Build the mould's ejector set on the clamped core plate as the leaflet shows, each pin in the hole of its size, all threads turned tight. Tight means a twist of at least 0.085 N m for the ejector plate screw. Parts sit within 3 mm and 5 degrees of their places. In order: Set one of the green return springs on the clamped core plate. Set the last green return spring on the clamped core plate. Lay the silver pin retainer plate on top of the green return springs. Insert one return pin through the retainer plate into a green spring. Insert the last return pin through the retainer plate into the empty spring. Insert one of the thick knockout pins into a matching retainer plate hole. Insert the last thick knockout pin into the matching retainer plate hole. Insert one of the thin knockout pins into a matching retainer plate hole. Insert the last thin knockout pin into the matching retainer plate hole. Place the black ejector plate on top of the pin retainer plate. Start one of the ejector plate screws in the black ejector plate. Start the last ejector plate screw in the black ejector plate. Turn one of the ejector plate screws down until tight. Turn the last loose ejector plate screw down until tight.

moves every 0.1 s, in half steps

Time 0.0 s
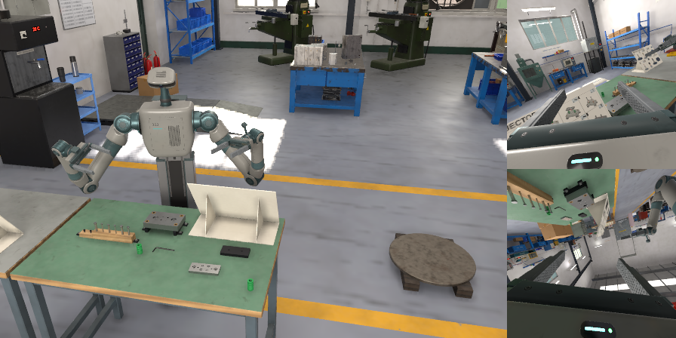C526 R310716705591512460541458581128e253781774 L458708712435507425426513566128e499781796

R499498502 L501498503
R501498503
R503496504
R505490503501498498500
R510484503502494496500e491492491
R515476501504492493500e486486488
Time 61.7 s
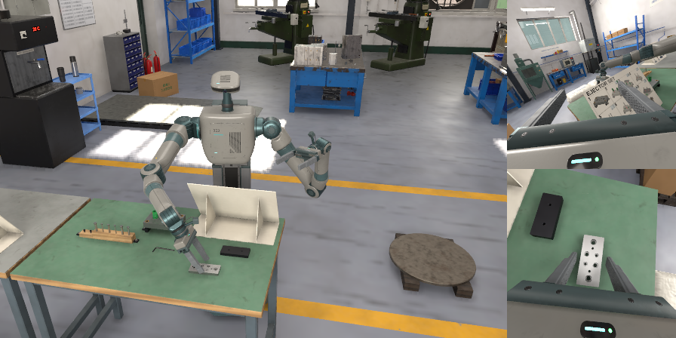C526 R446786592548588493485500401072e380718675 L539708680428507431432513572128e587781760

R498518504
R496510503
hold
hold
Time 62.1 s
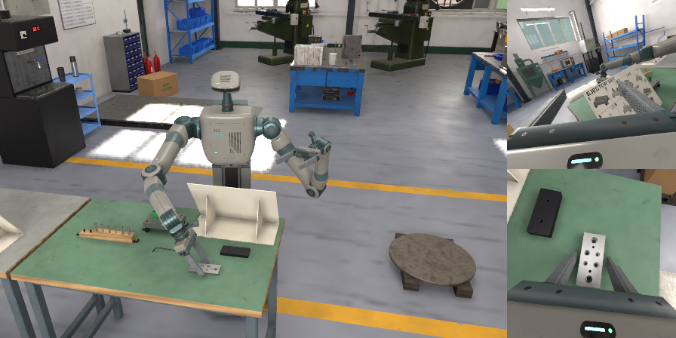C526 R446789592548588493485500401072e381720675 L539708680428507431432513572128e587781760

hold
R498498504499500502460
R498498504499500502460
R498498504500500500460
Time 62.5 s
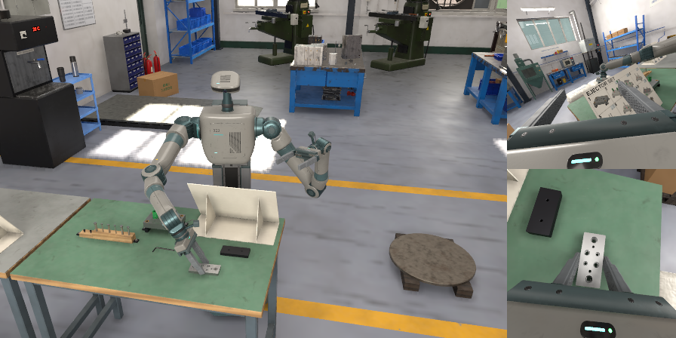C526 R446789592547588493485500401055e381720675 L539708680428507431432513572128e587781760

R498498504500500500490
R498498504500500500490
R498498504500500500490
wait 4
R499484502
R496468507
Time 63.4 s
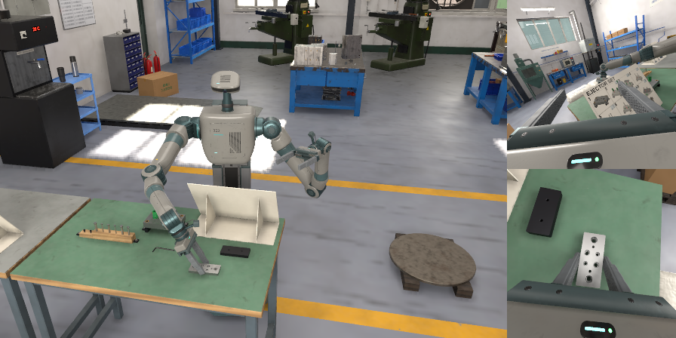C526 R446789592547588493485500401056e381720675 L539708680428507431432513572128e587781760

R484444523e456472507
R468428546498502499500e412464518
R445424578
R429436601
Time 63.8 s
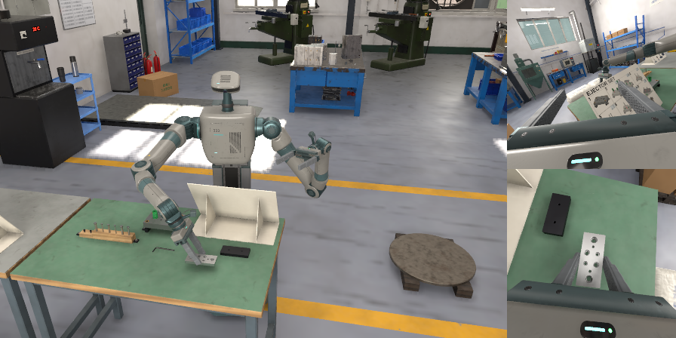C526 R441780599546588492484499401056e369715677 L539708680428507431432513572128e587781760

R420448614
R416458621502502496500
R417464624e371488578
R415468625e376484585
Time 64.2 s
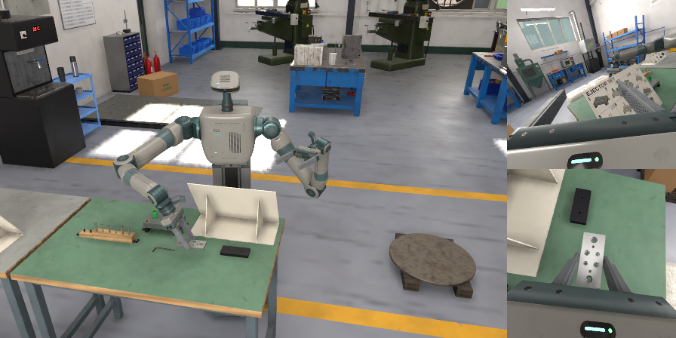C526 R429774615547588491483499402056e345713689 L539708680428507431432513572128e587781760

R415468625e386480588
R415468623501500498500
R415468623500502500500
R417468624
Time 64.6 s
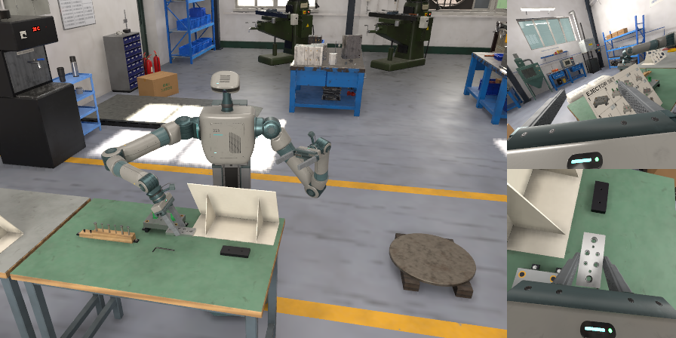C526 R413770637547588491482499402056e326710704 L539708680428507431432513572128e587781760

R417468624
R417468624503502499500
R415470623
R415474623
